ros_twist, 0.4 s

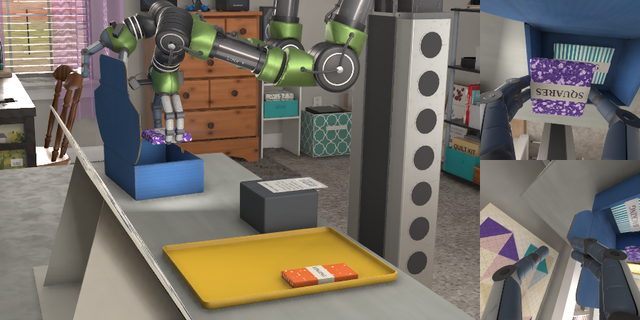R 620 -191 228, 61 31 -73, -74 56 -38, 33, tips 0 -26 145, 12 25 146, -12 24 146. L 524 41 129, -1 0 -100, 1 -100 0, 81, tips 0 49 145, 12 -48 146, -12 -49 146. Base. Camera 1028 1551 454, -40 -88 -24, -91 41 1

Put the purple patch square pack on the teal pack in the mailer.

right_twist: {linear: {x: -0.001, y: -0.001, z: 0.000}, angular: {x: 0.00, y: 0.00, z: 0.00}}
right_gripper: {position: 0.033}
right_thumb: {thumb_x: 0.000, thumb_y: 0.000, thumb_z: 0.000}
right_index: {index_x: 0.000, index_y: 0.000, index_z: 0.000}
right_middle: {middle_x: 0.000, middle_y: 0.000, middle_z: 0.000}
left_twist: {linear: {x: 0.007, y: -0.067, z: -0.021}, angular: {x: -0.01, y: 0.00, z: 0.01}}
left_gripper: {position: 0.066}
left_thumb: {thumb_x: 0.000, thumb_y: 0.000, thumb_z: 0.000}
left_index: {index_x: 0.000, index_y: 0.000, index_z: 0.000}
left_middle: {middle_x: 0.000, middle_y: 0.000, middle_z: 0.000}
cmd_vel: {linear: {x: 0.000, y: 0.000}, angular: {z: 0.000}}
